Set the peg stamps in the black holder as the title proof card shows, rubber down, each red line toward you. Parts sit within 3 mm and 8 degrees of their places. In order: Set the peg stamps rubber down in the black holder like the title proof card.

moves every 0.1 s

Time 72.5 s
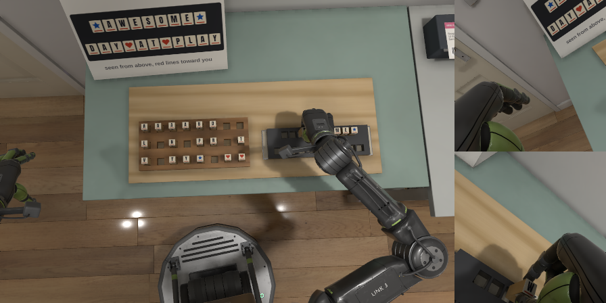C581 R554743302500600500497500600006t515531624i516559625m506544563r490542556l478541551e607705222 L386704263501600499521499402096t515512623i521394624m504394625r487393622l472396602e356696185

R500504499
R500504499
R500504499
R500504499
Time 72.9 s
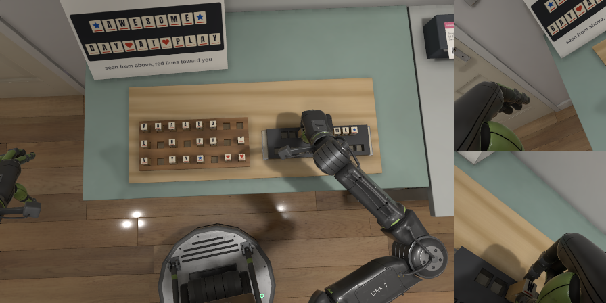C581 R554745302500600500497500600006t515531624i516559625m506544563r490542556l478541551e607705222 L386704263501600499521499402096t515512623i521394624m504394625r487393622l472396602e356696185

R500505499
R500505499
R500505499
R500504499
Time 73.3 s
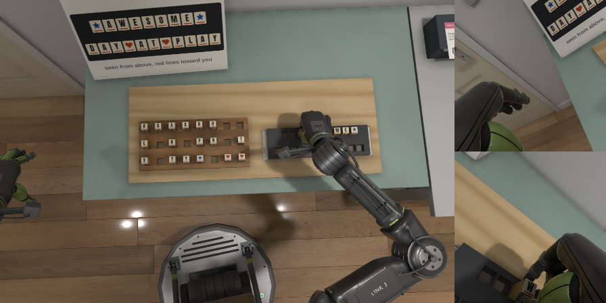C581 R554748302500600500497500600006t515531624i516559625m506544563r490542556l478541551e607706222 L386704263501600499521499402096t515512623i521394624m504394625r487393622l472396602e356696185

R500504499
hold
hold
hold
R500500499t501508498i501493498
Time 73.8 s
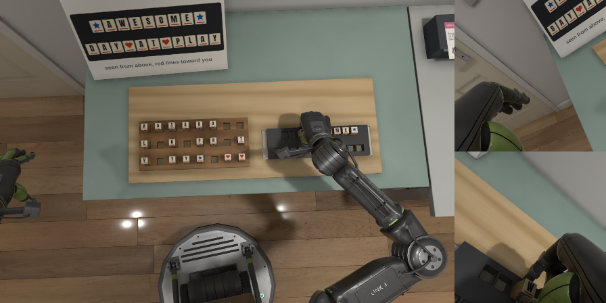C581 R554749302500600500497500600006t515531624i516559625m506544563r490542556l478541551e607706222 L386704263501600499521499402096t515512623i521394624m504394625r487393622l472396602e356696185

Rt500501500i500499500
Rt500498500i500502500
Rt500496500i500504500
R500498499t500491500i499510500m500500502r500499502l500499501
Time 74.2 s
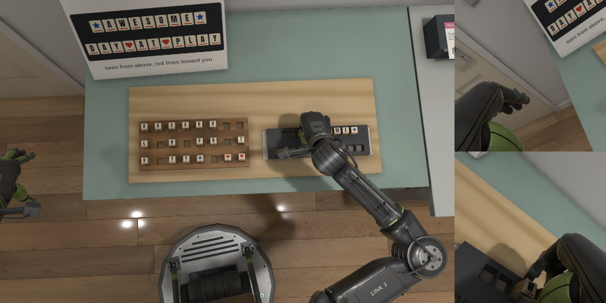C581 R554749302500600500497500600009t515529624i516561625m506544563r490542556l478541551e607706221 L386704263501600499521499402096t515512623i521394624m504394625r487393622l472396602e356696185

R500496499i499510500r500499504l500499503
R499490499t500496500m500499507r500499507
R496485500i500502500m500499504r500499506l501499505
R484481501m500500506
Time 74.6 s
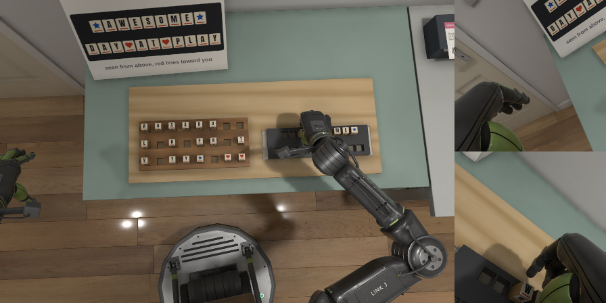C581 R554746302500600501497499600020t515522624i515571626m506543569r490540562l478540555e607706222 L386704263501600499521499402096t515512623i521394624m504394625r487393622l472396602e356696185

R470481501m500500502r500500502l500500503
R458488502m500500502r500500502l500500502e481496529
R451495503m500500502r500500502e476498532
R450497502l500500501
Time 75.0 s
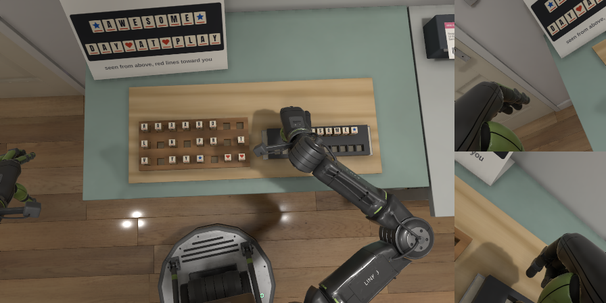C581 R536741303500600500497500600020t515523624i515571626m507543571r490540565l478540558e599705234 L386704263501600499521499402096t515512623i521394624m504394625r487393622l472396602e356696185

R450499502m500500502l500500501
R450499502m500500502
R449499502
R450499502
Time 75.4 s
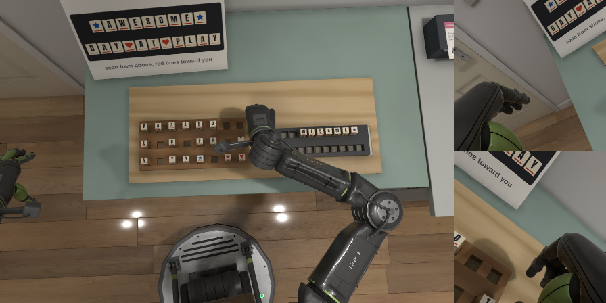C581 R514741305500600500497500600020t515523624i515571626m507543574r490540566l478540559e583706248 L386704263501600499521499402096t515512623i521394624m504394625r487393622l472396602e356696185

R450499502e460496524
R450499502l501499501
R450498502
R451499502
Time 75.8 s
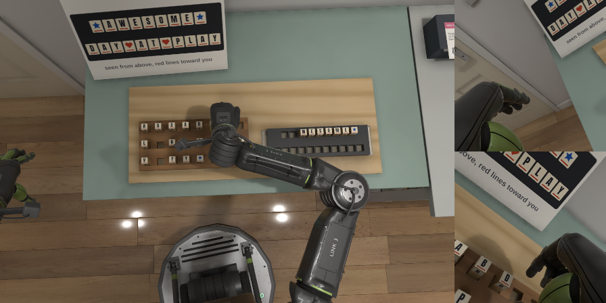C581 R491741306500600500497500600020t515523624i515571626m507543574r490540566l479539560e564705258 L386704263501600499521499402096t515512623i521394624m504394625r487393622l472396602e356696185

R452500503
R457502502
R464504501
R478507501
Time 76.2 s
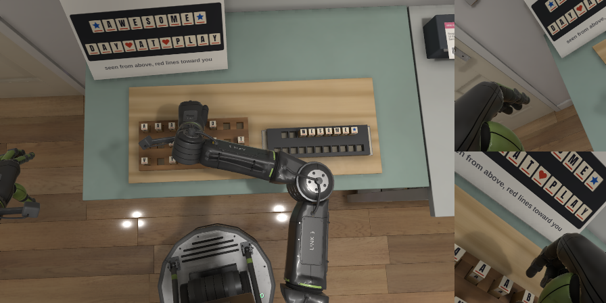C581 R472742307500600499497501600020t515523624i515571626m507543574r490540566l479539560e546706262 L386705263501600499521499402096t515512623i521394624m504394625r487393622l472396602e356696185

R490509500e489501501
R497506499
hold
R501499499
